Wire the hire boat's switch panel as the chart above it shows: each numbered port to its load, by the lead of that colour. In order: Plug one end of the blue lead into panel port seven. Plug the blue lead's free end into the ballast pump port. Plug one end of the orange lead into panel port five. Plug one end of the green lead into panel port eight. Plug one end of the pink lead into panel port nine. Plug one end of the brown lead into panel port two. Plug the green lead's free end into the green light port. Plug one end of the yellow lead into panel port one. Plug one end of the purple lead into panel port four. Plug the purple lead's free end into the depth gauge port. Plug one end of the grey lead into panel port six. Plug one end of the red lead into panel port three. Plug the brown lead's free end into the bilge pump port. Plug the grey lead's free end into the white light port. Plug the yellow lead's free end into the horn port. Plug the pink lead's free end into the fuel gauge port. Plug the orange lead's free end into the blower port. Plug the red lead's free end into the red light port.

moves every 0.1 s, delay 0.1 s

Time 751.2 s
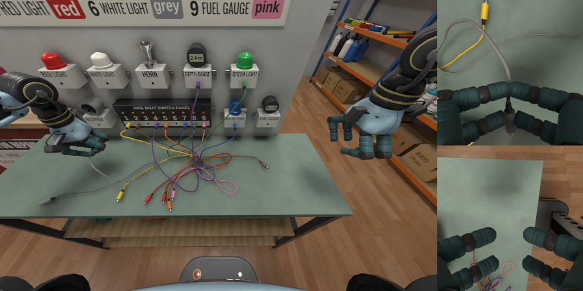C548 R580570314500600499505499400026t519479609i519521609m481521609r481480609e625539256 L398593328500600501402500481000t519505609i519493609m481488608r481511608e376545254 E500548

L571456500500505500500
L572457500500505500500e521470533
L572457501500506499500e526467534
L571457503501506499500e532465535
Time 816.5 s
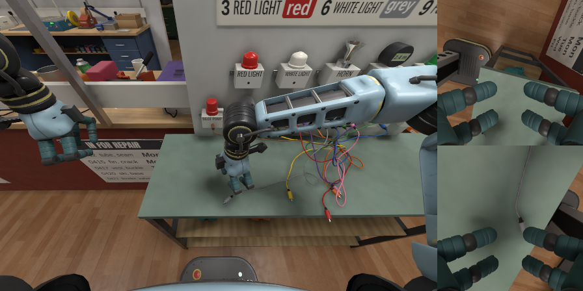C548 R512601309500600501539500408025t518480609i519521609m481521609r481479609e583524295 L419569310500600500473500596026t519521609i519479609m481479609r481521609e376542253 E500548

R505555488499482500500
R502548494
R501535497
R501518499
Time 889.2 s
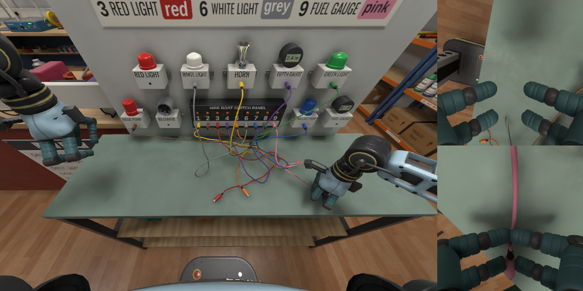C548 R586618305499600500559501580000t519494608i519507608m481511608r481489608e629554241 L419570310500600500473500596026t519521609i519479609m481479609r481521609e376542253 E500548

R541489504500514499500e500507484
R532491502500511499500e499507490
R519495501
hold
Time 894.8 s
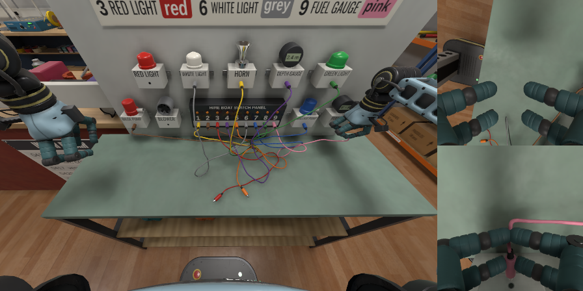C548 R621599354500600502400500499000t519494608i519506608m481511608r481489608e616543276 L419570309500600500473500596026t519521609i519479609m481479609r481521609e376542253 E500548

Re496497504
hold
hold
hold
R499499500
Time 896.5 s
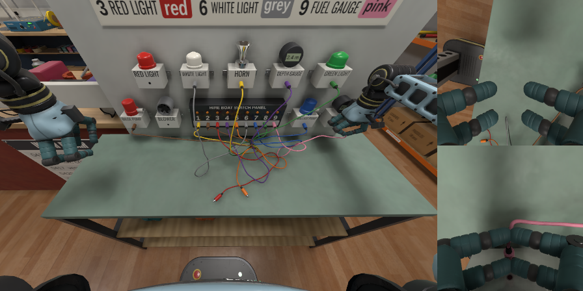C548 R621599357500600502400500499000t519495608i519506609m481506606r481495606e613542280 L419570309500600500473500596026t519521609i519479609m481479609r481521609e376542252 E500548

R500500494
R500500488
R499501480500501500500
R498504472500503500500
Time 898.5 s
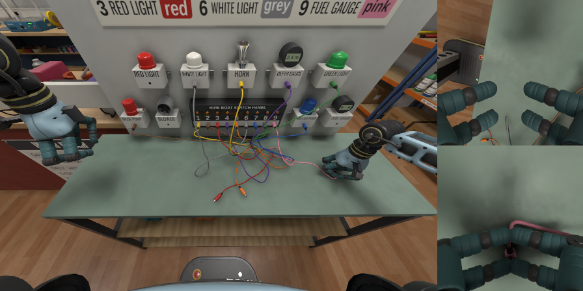C548 R613623326501600500409500542000t519495608i519506609m481506606r481495606e627551253 L419570310500600500473500596026t519521609i519479609m481479609r481521609e376542253 E500548

R500500499
Ri500493496
Ri500494496
Rt500504498i500495497m500499500r500501500
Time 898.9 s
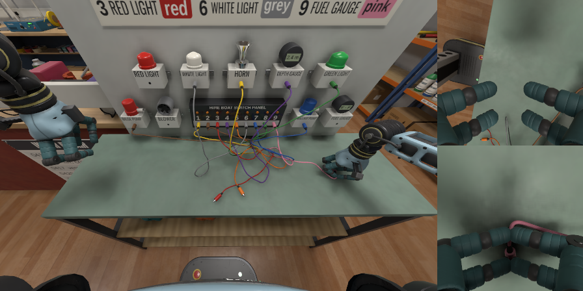C548 R613623326501600500409500542000t519494609i519506609m481507607r481494607e627551253 L419570310500600500473500596026t519521609i519479609m481479609r481521609e376542253 E500548

hold
hold
hold
Rt500504497i500493496m500498499
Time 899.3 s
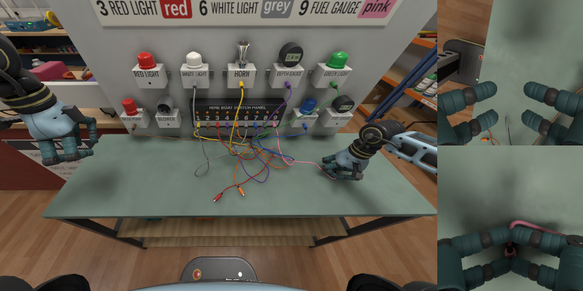C548 R613623326501600500409500542000t519495610i519507610m481507607r481494607e627551253 L419570310500600500473500596026t519521609i519479609m481479609r481521609e376542253 E500548

Rt500505496i500493495m500497498r500502498
Ri500492495r500503498
R498498501500502500500
R494496506500505501500
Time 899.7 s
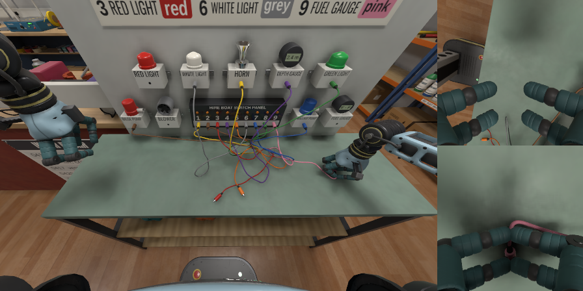C548 R613623326501600500409500542000t519495610i519507610m481507607r481494607e627551253 L419570310500600500473500596026t519521609i519479609m481479609r481521609e376542253 E500548

R488493512500510501500t500504497i500494496m500499499r500501500
R482492519500514501500e492492524
R478494523500517500500i500493496m500498499r500502499e491491528
R478500524500518500500t500505496i500492495m500497498r500503498e489492530
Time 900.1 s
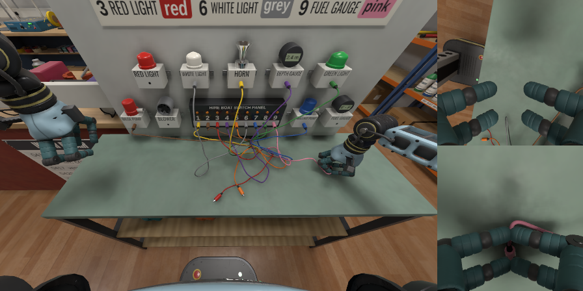C548 R609621331500600500415500552000t519494610i519507610m481507607r481494607e626550257 L419570310500600500473500596026t519521609i519479609m481479609r481521609e376542253 E500548

R482505519500515500500t500506496m500496498e490495525
R489507511500510500500t500506495i500491494m500496497r500504497
R495506505i500491493m500495497r500505497
R498503501t500507495i500490493
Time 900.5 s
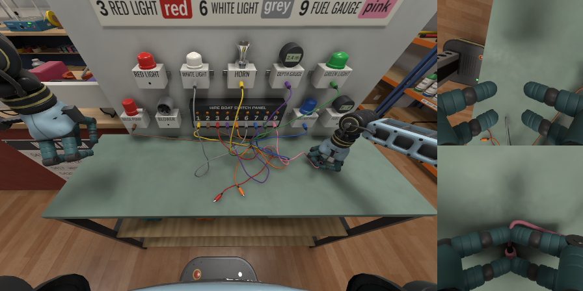C548 R603623337500600499424500565000t519494610i519506610m481506607r481494607e623548265 L419570309500600500473500596026t519521609i519479609m481479609r481521609e376542252 E500548

Ri500491493m500496497r500504497
Rt500505496i500492495m500498499r500502499
hold
hold
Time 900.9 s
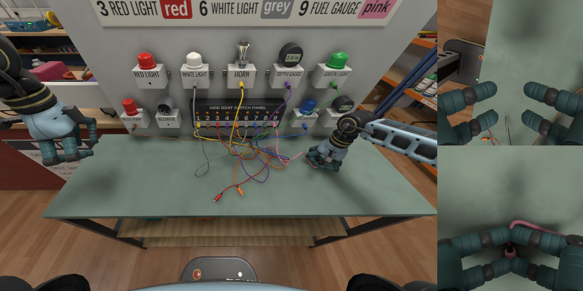C548 R603624337500600500425500566000t519494610i519507610m481506607r481494607e622548266 L419570310500600500473500596026t519521609i519479609m481479609r481521609e376542253 E500548

Rt500504496i500493495m500498499r500502499
Rt500498498i500500497m500504500r500496500
R500499499t500489499i500509499m500511502r500489502
Rt500486499i500514499m500513502r500486502
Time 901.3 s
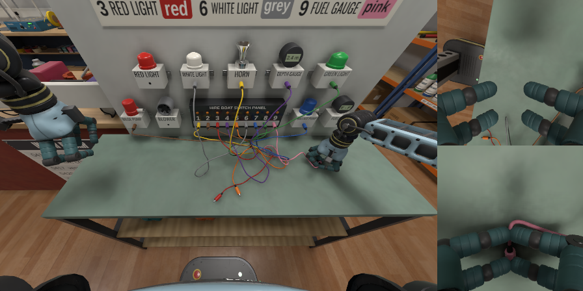C548 R603624337500600500425500566000t519493609i519507609m481508607r481493607e622548266 L419570310500600500473500596026t519521609i519479609m481479609r481521609e376542253 E500548

Rt500487500i500514500m500511502r500488502
Rt500494500i500508500r500493501
hold
hold
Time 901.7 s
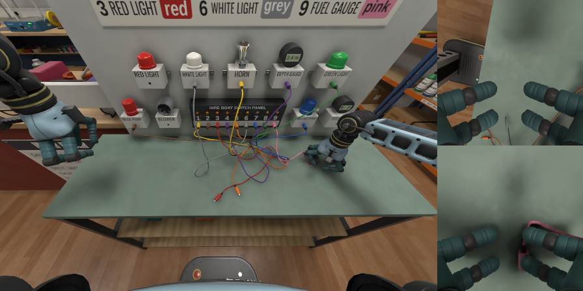C548 R603624337500600500425500566025t519479609i519520609m481520609r481480609e622548266 L419570310500600500473500596026t519521609i519479609m481479609r481521609e376542253 E500548

hold
hold
hold
R500499499
R500498500501501500500
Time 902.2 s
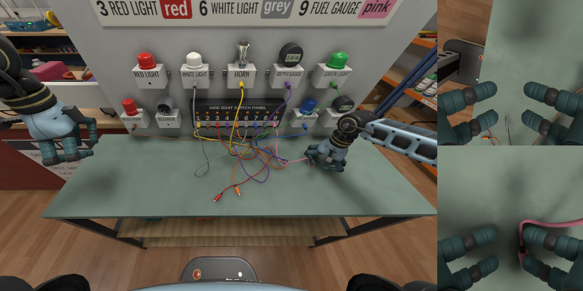C548 R603623337500600500425500566025t519479609i519521609m481520609r481479609e622548266 L419570310500600500473500596026t519521609i519479609m481479609r481521609e376542253 E500548

hold
hold
hold
hold
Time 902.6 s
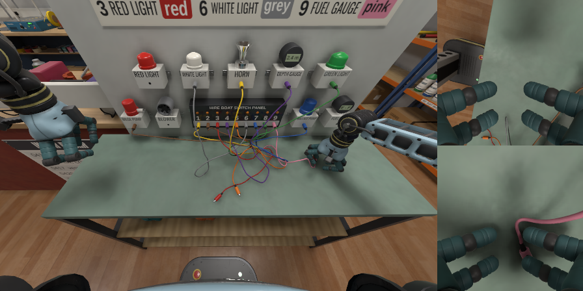C548 R603623338500600500425500566025t519479609i519521609m481520609r481479609e622548266 L419570310500600500473500596026t519521609i519479609m481479609r481521609e376542253 E500548

hold
hold
hold
R499497500500493500500
R497494503500484500500
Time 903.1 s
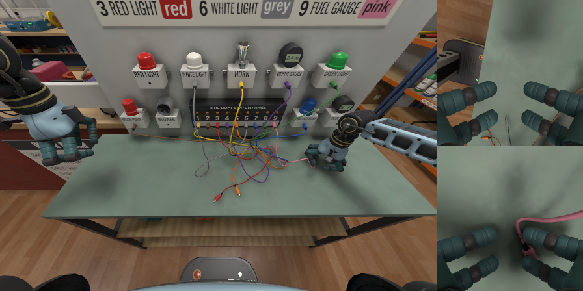C548 R603623338500600501425500566025t519479609i519521609m481520609r481479609e623548266 L419570310500600500473500596026t519521609i519479609m481479609r481521609e376542253 E500548

R496494506500473500500
R495497508499466500500
R495501508499467500500
R496503506500473500500
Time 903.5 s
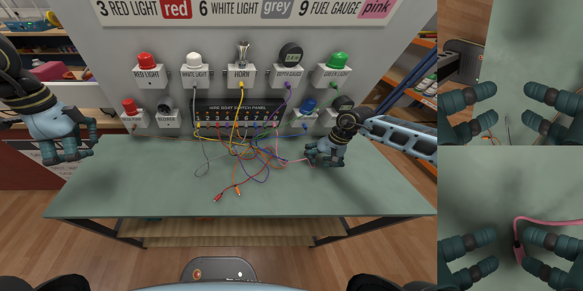C548 R601622340500600500408500540025t519479609i519521609m481520609r481479609e622548268 L419570310500600500473500596026t519521609i519479609m481479609r481521609e376542253 E500548

R497503504500484500500
R499501501
R500500499500498500500
hold
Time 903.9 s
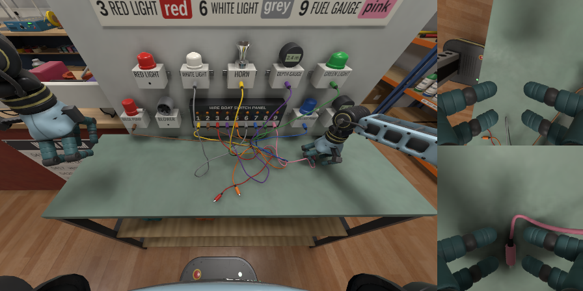C548 R601623341500600499402500522025t519479609i519521609m481520609r481479609e620548270 L419570309500600500473500596026t519521609i519479609m481479609r481521609e376542252 E500548

hold
hold
R499504499
R499509498501499500500
R499514498
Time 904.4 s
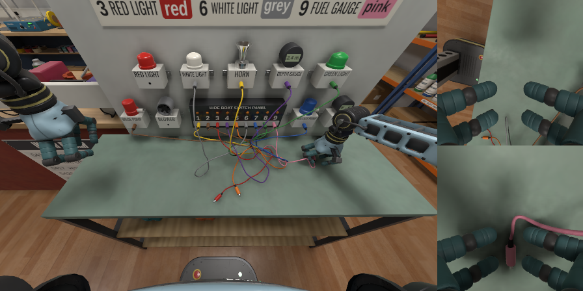C548 R601623341500600499402500522025t519479609i519521609m481520609r481479609e620548270 L419570310500600500473500596026t519521609i519479609m481479609r481521609e376542253 E500548

R500514498
R500509498
hold
hold
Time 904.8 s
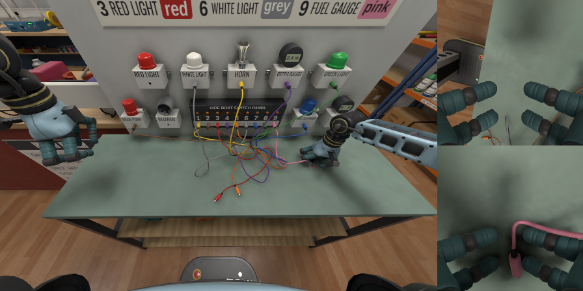C548 R601627341500600500402500521025t519480609i519520609m481520609r481480609e621550270 L419570310500600500473500596026t519521609i519479609m481479609r481521609e376542253 E500548

Ri500500501
hold
Rt500499501
Rt500504501i500496501m500496501r500504501
hold
R500503498500500499500t500505500i500495500m500495500r500504500
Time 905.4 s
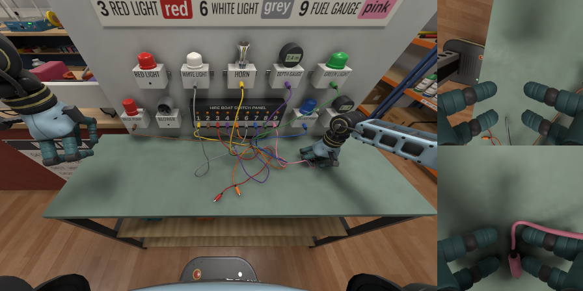C548 R601627341500600500402500521023t519480609i519520609m481520609r481480609e621550270 L419570310500600500473500596026t519521609i519479609m481479609r481521609e376542253 E500548

Rt500505500i500495500m500495500r500505500
Rt500505500i500495500m500495500r500505500
Rt500504501i500496501m500496501
Rt500504501i500496501m500498501r500502501
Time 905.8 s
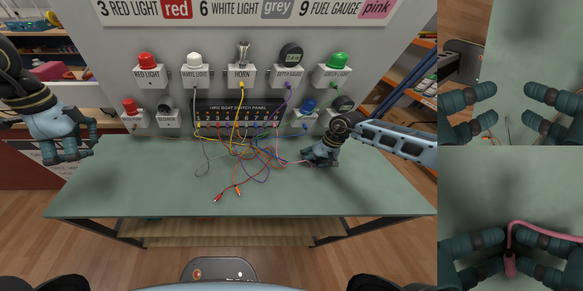C548 R601627341501600500402501521009t519488608i519513608m481513608r481486608e621550270 L419570310500600500473500596026t519521609i519479609m481479609r481521609e376542253 E500548

Rt500504501i500496501m500501501r500499501
Rt500505500i500496500
Rt500505500i500495500
Rt500505500
